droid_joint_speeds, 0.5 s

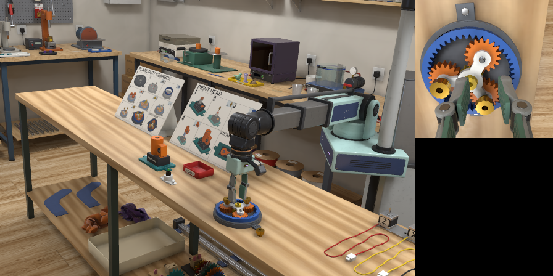R joints -54 94 153 153 0 -94 100, 505 614 85, 0 0 -100, 73 68 0, 31. Torso joints 613. Base. Camera 504 1917 707, 8 -94 -32, -99 -10 5

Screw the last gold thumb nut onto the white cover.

[-0.13, 0.00, 0.011, 0.011, 0.00, 0.01, -1.79, 0.60, 0.000, 0.000, 0.000, 0.000]
